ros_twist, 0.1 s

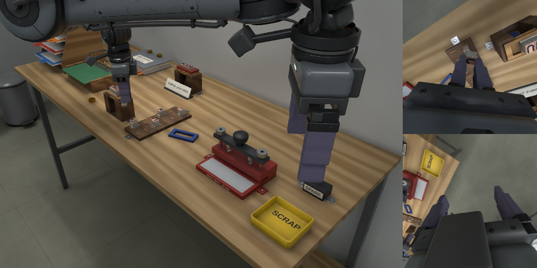R 536 -372 363, 0 0 -100, 0 -100 0, 94. L 100 214 126, 0 0 -100, -17 99 0, 19. Base. Camera 442 -745 618, -9 84 -54, 100 10 -2

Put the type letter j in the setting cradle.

right_twist: {linear: {x: 0.000, y: 0.000, z: 0.000}, angular: {x: 0.00, y: 0.00, z: 0.00}}
right_gripper: {position: 0.094}
left_twist: {linear: {x: -0.087, y: 0.169, z: -0.003}, angular: {x: 0.03, y: -0.02, z: -1.86}}
left_gripper: {position: 0.000}
cmd_vel: {linear: {x: 0.000, y: 0.000}, angular: {z: 0.00}}
